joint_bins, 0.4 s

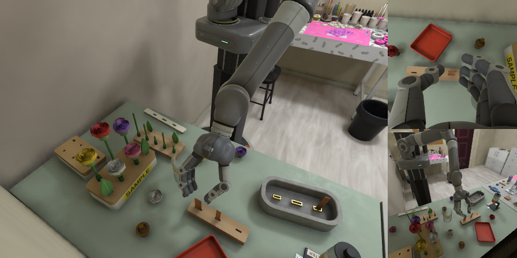R joints -76 68 -48 100 121 19 15, 650 388 131, 63 14 -77, 22 -97 0, 35, tips 0 -30 176, 30 28 178, 0 28 178, -30 28 178. Torso joints 937. Camera 885 583 683, -52 -48 -70, -68 74 0

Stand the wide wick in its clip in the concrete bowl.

129 129 130 126 128 125 130 53 128 131 127 128 127 128 128 126 128 128 127 128 128
